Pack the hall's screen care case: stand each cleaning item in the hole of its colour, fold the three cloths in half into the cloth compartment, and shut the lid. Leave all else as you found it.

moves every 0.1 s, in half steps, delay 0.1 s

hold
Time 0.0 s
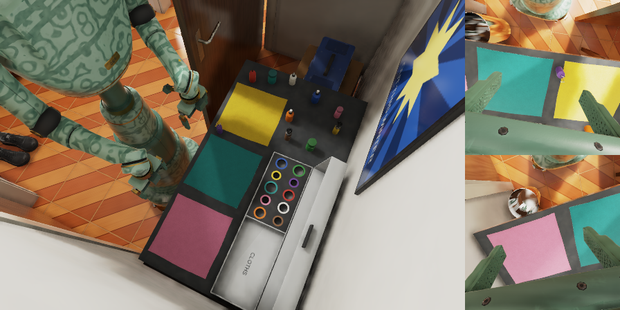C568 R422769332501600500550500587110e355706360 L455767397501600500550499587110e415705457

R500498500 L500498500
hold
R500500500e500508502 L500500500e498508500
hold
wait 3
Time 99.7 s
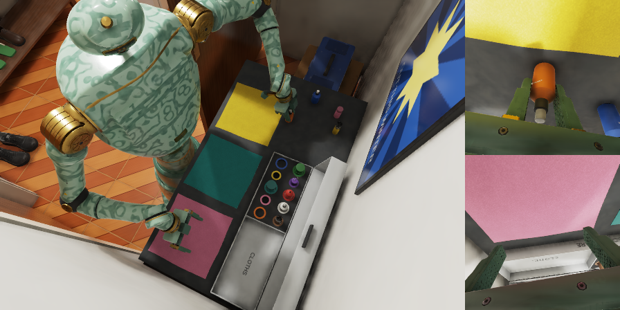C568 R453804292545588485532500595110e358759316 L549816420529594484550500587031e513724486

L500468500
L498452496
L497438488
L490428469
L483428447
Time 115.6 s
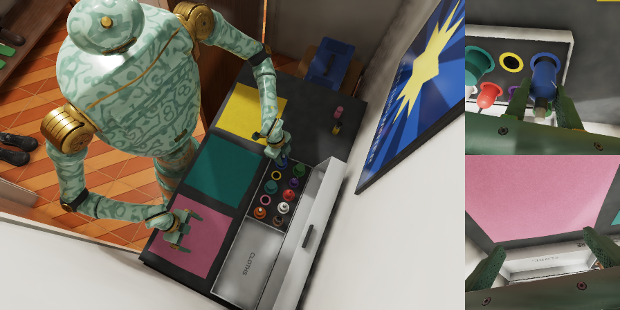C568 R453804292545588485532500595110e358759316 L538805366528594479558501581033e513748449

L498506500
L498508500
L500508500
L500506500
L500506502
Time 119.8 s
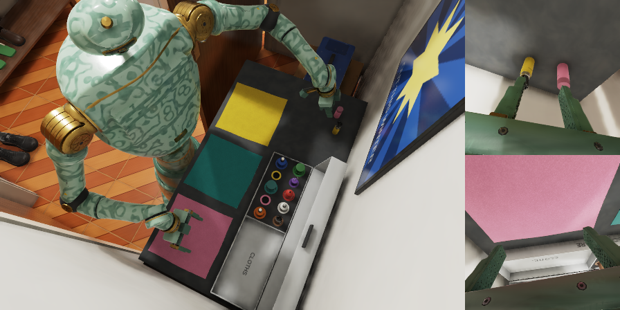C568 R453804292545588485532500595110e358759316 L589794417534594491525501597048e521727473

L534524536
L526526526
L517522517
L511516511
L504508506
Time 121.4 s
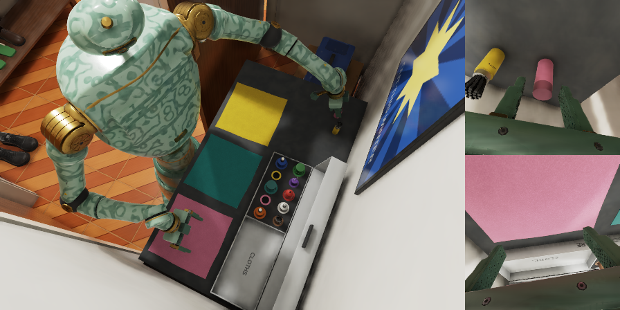C568 R453804292545588485532500595110e358759316 L602812424534594492522500598048e523735459

L502508500
hold
hold
hold
L500500500500500500496
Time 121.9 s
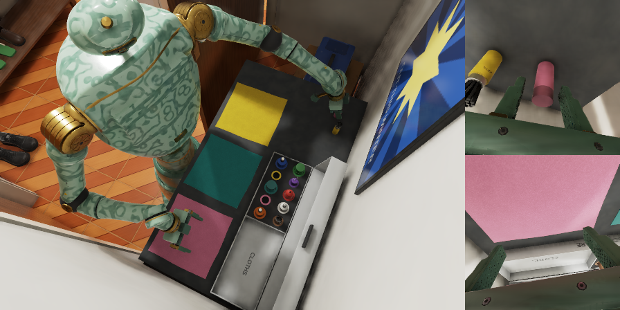C568 R453804292545588485532500595110e358759316 L602814424534594492522500598048e523736457

hold
hold
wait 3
L500498500500500500496
hold
L500498502500500500496
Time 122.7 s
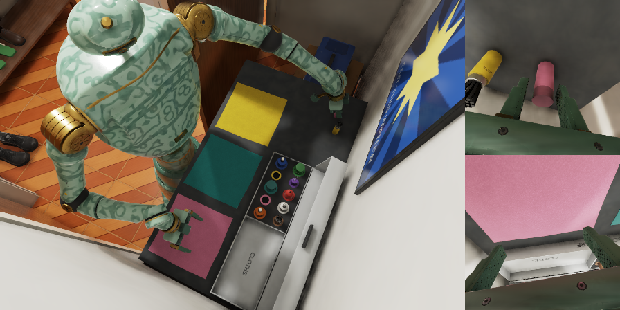C568 R453804292545588485532500595110e358759316 L602814423534594492522500598040e523736457

hold
L500500500500500500496
hold
L498500500500500500496
hold
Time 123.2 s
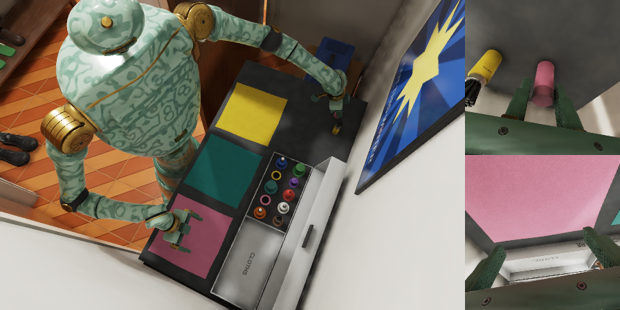C568 R453804292545588485532500595110e358759316 L602814423534594492522500598028e523736457

L500498500500500500496
hold
L500500500500500500496
hold
L500498500500500500496
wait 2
L500486500
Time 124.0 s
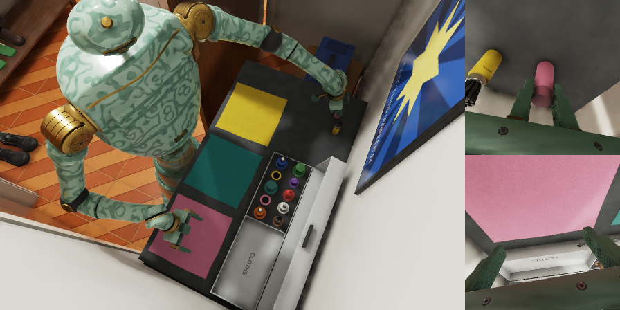C568 R453804292545588485532500595110e358759316 L603814424534594492522500598025e523736456

L498468500
L496452498
L492438493
L483424479
L472420466
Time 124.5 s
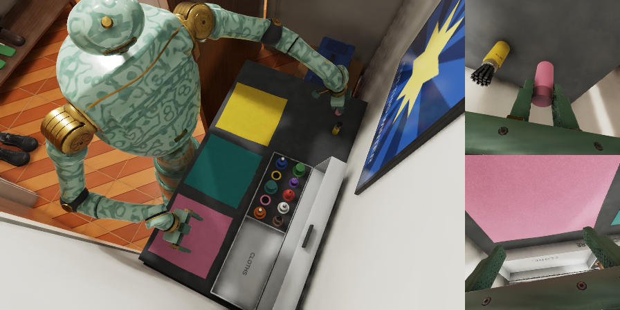C568 R453804292545588485532500595110e358759316 L602804423534594492522500598025e523732463

L461430454500506502500
L452446443500512502500
L444470431500518500500
L437490424498524500500
L433500420498526502500
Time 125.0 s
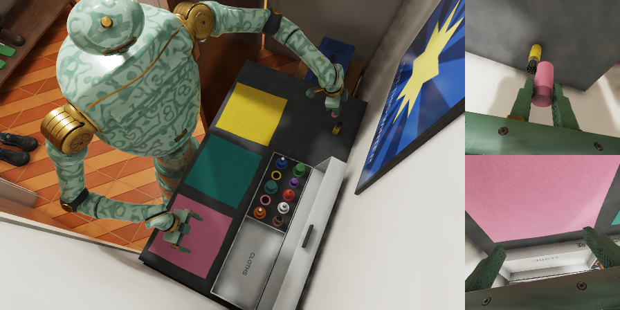C568 R453804292545588485532500595110e358759316 L590788409534593490530500596025e523727468

L431500420500528502500
L433498420500528500500
L433500420500526500500
L433500420500526500500
L431500420500528500500
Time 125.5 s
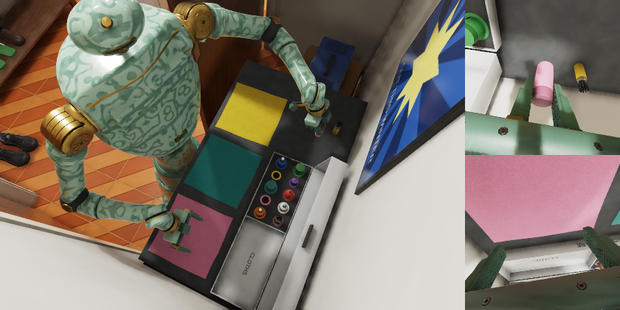C568 R453804292545588485532500595110e358759316 L572788387530594482553500585025e523732462

L431500420498528502500
L433498422498526502500
L431498422500526500500
L431500422500528500500
L433500422500528500500
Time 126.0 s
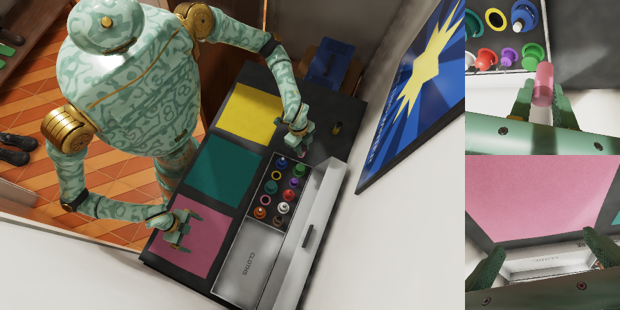C568 R453804292545588485532500595110e358759316 L553788365524594474573500568025e522739449

L433498422498526500500
L431498422498526500500
L431498422500526500500
L431500422500526500500
L433500424498526500500
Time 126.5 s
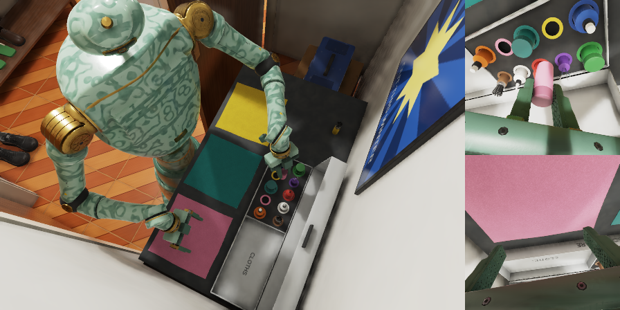C568 R453804292545588485532500595110e358759316 L534788343517594469588500547025e520743432

L442510435498524500500
L453522449500520500500
L470538470500512500500
L489552489
L498552500
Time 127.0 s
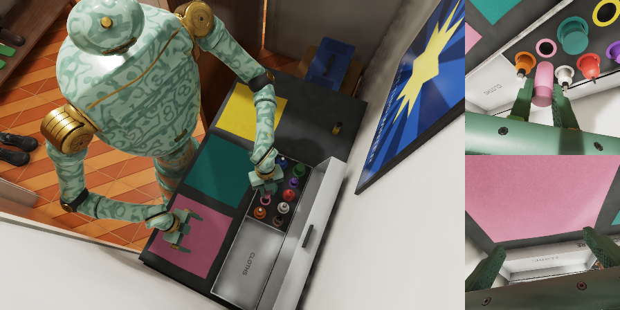C568 R453804292545588485532500595110e358759316 L520793327510594467596500529025e514746418

L500544504
L500530502
L500520502
L500510502
hold
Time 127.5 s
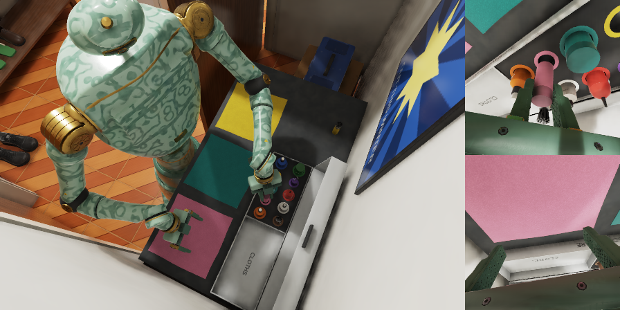C568 R453804292545588485532500595110e358759316 L520804327510594466596500529025e511749418

hold
L500502500
L500504502
L500506502
L500508502
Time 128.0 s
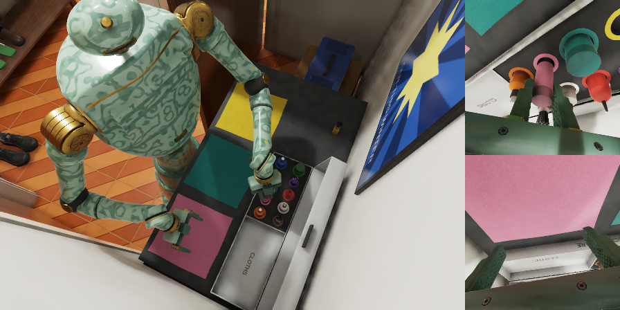C568 R453804292545588485532500595110e358759316 L520805327510594466596500529025e511749418

L500508500
L500506500
L500506500
L500508500
L498510500
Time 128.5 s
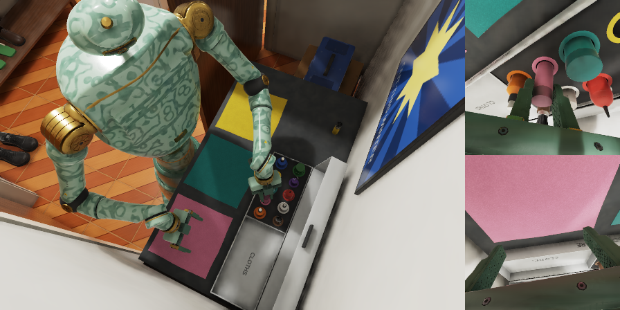C568 R453804292545588485532500595110e358759316 L520807327510594466596500529025e510749418

L500512502
L500512502
L500512500
L500512500
L498510502
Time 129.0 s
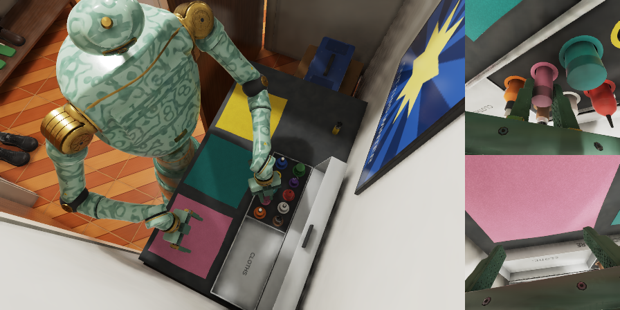C568 R453804292545588485532500595110e358759316 L520811327510594466596500529025e509750417

L498506500
L500504500
hold
hold
hold
L500500500500500500513
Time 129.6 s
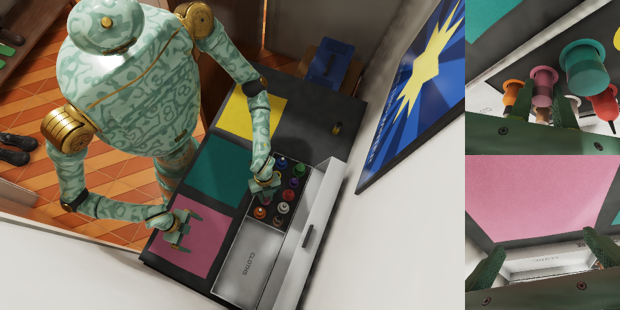C568 R453804292545588485532500595110e358759316 L520812327510594466596500529025e509750417

hold
hold
hold
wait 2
L500488502
L500474502
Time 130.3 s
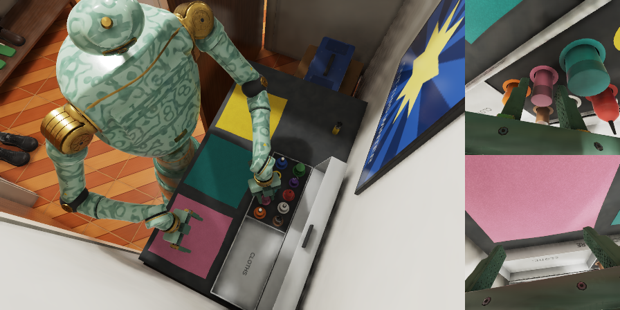C568 R453804292545588485532500595110e358759316 L520812327510594466596500529038e509750417

L500458500
L502446502
L513438513
L526438528500498500500
L545458549500490500500
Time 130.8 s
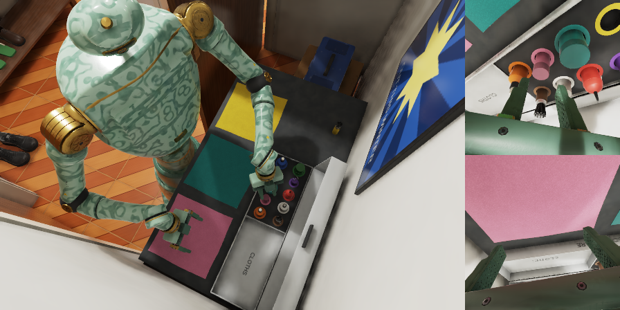C568 R453804292545588485532500595110e358759316 L522798329511593466596500529038e512748419

L562480566500480500500
L571494574500474500500
L571498576500472500500
L569500576500470500500
L571500576500468500500
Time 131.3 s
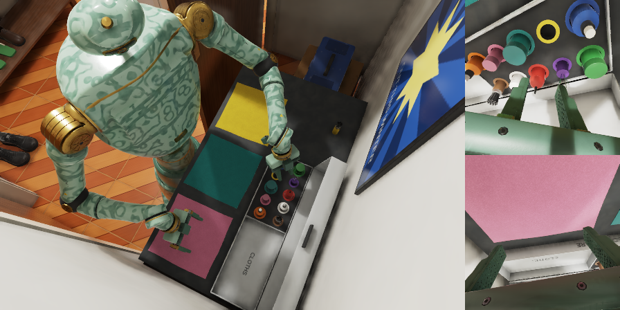C568 R453804292545588485532500595110e358759316 L540794348518593468587500549038e519745435

L569502576500470500500
L569500574500470498500
L569500574500468498500
L571498576500468500500
L569500576500470500500
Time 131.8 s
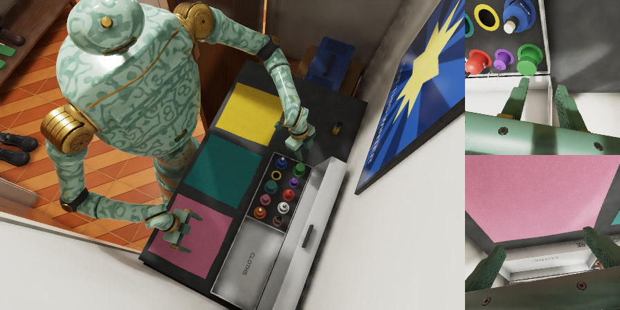C568 R453804292545588485532500595110e358759316 L559794369527593475569500573038e521741450

L569500576500470500500
L569500576502470498500
L569498576502470498500
L567498574500470500500
L564502570498472500500
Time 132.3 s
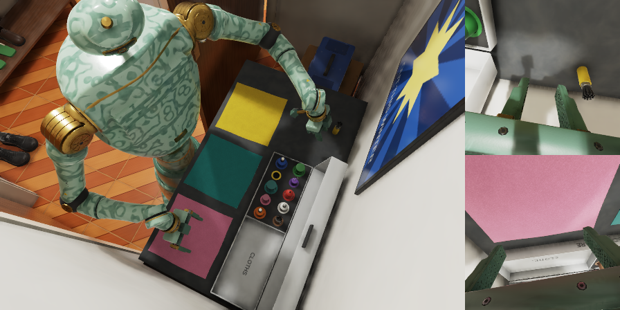C568 R453804292545588485532500595110e358759316 L580794392533593484542500591038e522734461

L554512559500480498500
L541522548502486498500
L528530534
L522532525
L515526517
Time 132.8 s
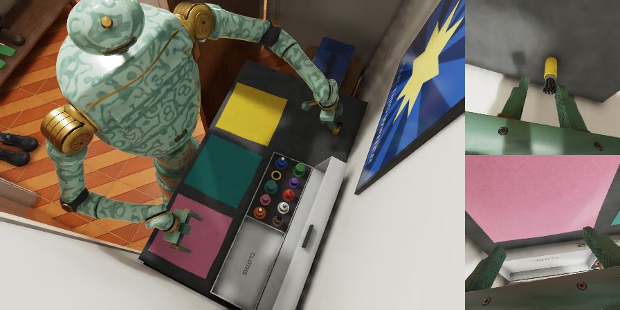C568 R453804292545588485532500595110e358759316 L590800403535593488532500595038e522734461

L509518511
L504508506
hold
hold
hold
L502504500500500500512
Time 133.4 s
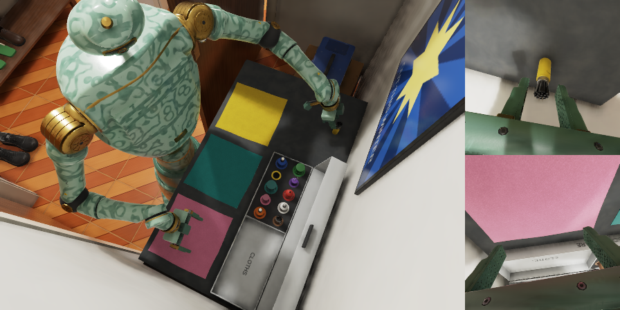C568 R453804292545588485532500595110e358759316 L592803405535593489532500595038e522735460

L506512500
L510518497
L514522497
L516528495
L516530495498500500500
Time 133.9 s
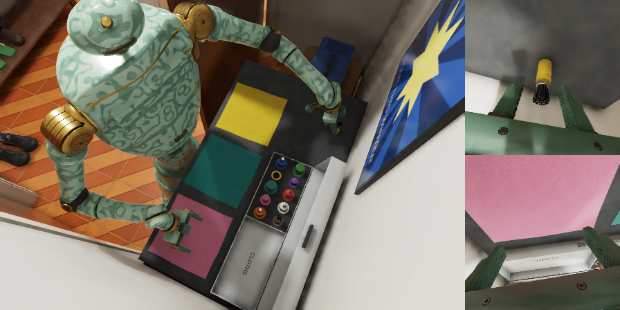C568 R453804292545588485532500595110e358759316 L595808405535593488532500595050e522737456

L512528495
L510524497
L508520500
L506514498500500498500
hold
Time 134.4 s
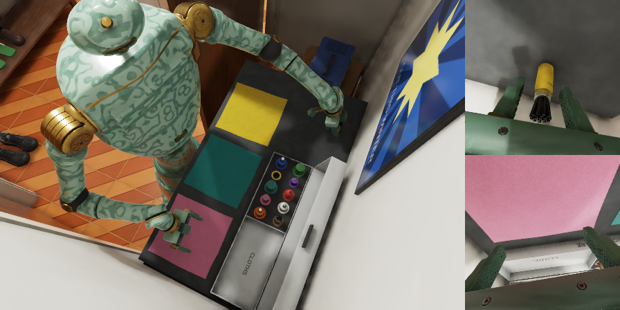C568 R453804292545588485532500595110e358759316 L598815404535593488532501595050e523739449

hold
hold
L498500500500500500496
hold
L500500500500500500496
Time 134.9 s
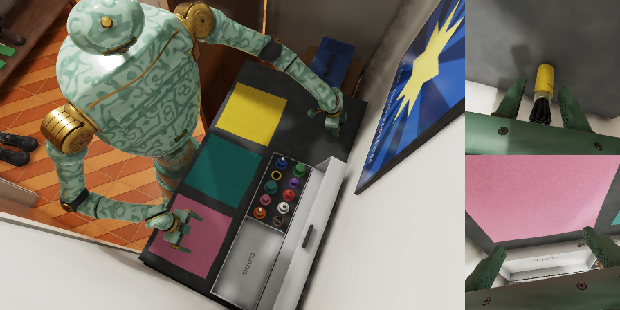C568 R453804292545588485532500595110e358759316 L598815404535593488532500595046e522739448

hold
L500498500500500500496
hold
L500500500500500500496
hold
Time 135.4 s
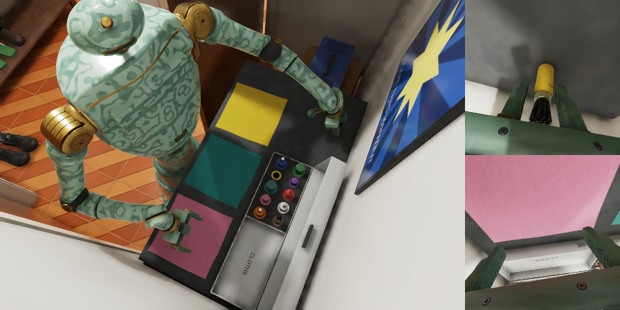C568 R453804292545588485532500595110e358759316 L598815404535593488532500595034e522739448

L498498500500500500496
hold
L500500502500500500496
hold
L500498500500500500496
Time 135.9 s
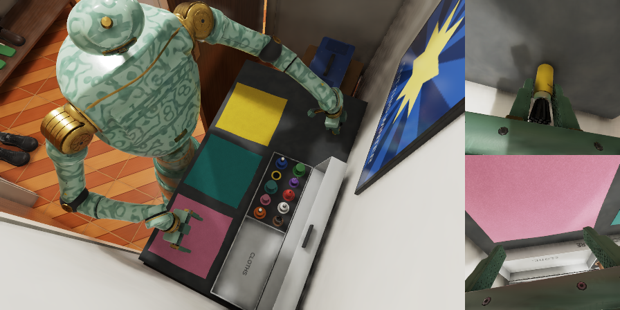C568 R453804292545588485532500595110e358759316 L598816404535593488532500595026e522739448

hold
L500500500500500500496
hold
L498500500500500500496
L498498500
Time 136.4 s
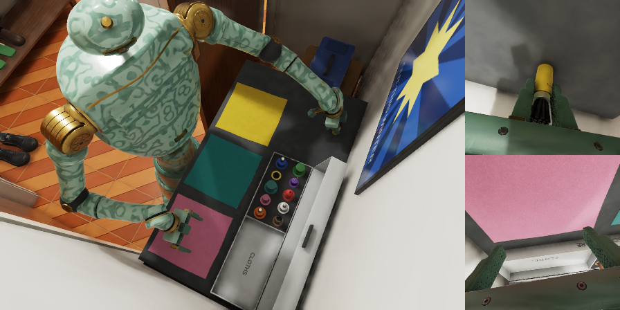C568 R453804292545588485532500595110e358759316 L598816404535593488532500595022e522739448

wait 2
L500500500
L500498500
L500486500
L500470500
L498454498
